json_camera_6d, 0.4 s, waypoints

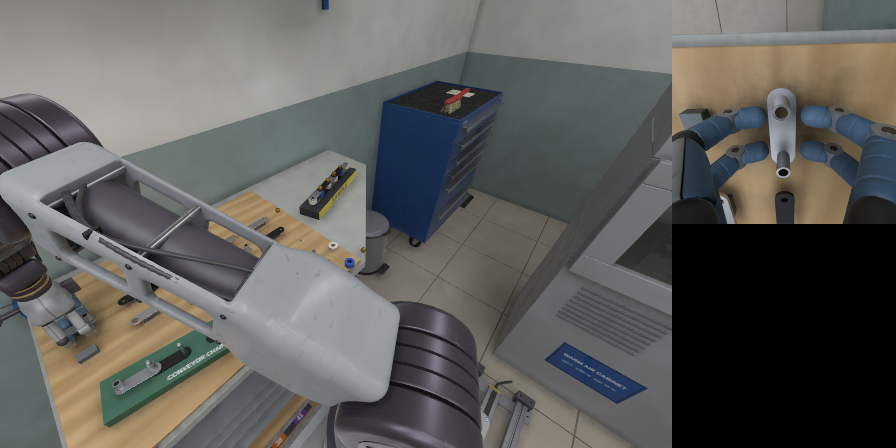R -590 242 626, -1 76 65, -75 -43 50, 28, tips 18 -22 130, 18 22 131, -18 23 130, -18 -23 130. Base. Camera 604, 0 -76 -65
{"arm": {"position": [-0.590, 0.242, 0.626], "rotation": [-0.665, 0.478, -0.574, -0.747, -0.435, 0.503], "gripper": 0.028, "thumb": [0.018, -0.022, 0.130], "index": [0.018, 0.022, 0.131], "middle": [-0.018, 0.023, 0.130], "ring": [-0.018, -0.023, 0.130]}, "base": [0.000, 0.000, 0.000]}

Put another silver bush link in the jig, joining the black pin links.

{"arm": {"position": [-0.590, 0.244, 0.627], "rotation": [-0.665, 0.477, -0.575, -0.747, -0.436, 0.502], "gripper": 0.022, "thumb": [0.018, -0.021, 0.130], "index": [0.018, 0.016, 0.131], "middle": [-0.018, 0.016, 0.130], "ring": [-0.018, -0.019, 0.130]}, "base": [0.000, 0.001, 0.000]}
